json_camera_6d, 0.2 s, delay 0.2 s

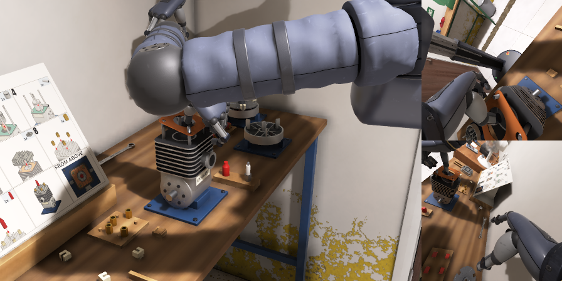R -110 -259 1244, 1 91 42, -69 32 -65, 96, tips 15 -12 123, 24 104 125, 7 106 125, -10 40 66, -21 39 59. L -13 -3 981, -2 71 71, -80 -44 41, 23, tips 17 -20 106, 16 -74 108, 6 -43 74, -10 -40 66, -22 -39 60. Base. Camera 1380, -1 -91 -42
{"right": {"position": [-0.110, -0.259, 1.244], "rotation": [0.726, 0.282, -0.628, -0.688, 0.316, -0.653], "gripper": 0.096, "thumb": [0.015, -0.012, 0.123], "index": [0.024, 0.104, 0.125], "middle": [0.007, 0.106, 0.125], "ring": [-0.010, 0.040, 0.066], "little": [-0.021, 0.039, 0.059]}, "left": {"position": [-0.013, -0.003, 0.981], "rotation": [-0.599, 0.556, -0.576, -0.800, -0.436, 0.411], "gripper": 0.023, "thumb": [0.017, -0.020, 0.106], "index": [0.016, -0.074, 0.108], "middle": [0.006, -0.043, 0.074], "ring": [-0.010, -0.040, 0.066], "little": [-0.022, -0.039, 0.060]}, "base": [0.000, 0.000, 0.000]}

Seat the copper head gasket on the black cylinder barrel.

{"right": {"position": [-0.110, -0.259, 1.244], "rotation": [0.726, 0.283, -0.628, -0.688, 0.316, -0.653], "gripper": 0.096, "thumb": [0.015, -0.012, 0.123], "index": [0.024, 0.105, 0.124], "middle": [0.007, 0.106, 0.125], "ring": [-0.010, 0.040, 0.066], "little": [-0.021, 0.039, 0.059]}, "left": {"position": [-0.013, -0.005, 0.980], "rotation": [-0.599, 0.556, -0.576, -0.800, -0.437, 0.411], "gripper": 0.023, "thumb": [0.018, -0.020, 0.106], "index": [0.016, -0.074, 0.108], "middle": [0.006, -0.044, 0.074], "ring": [-0.010, -0.040, 0.065], "little": [-0.021, -0.039, 0.060]}, "base": [0.000, 0.000, 0.000]}
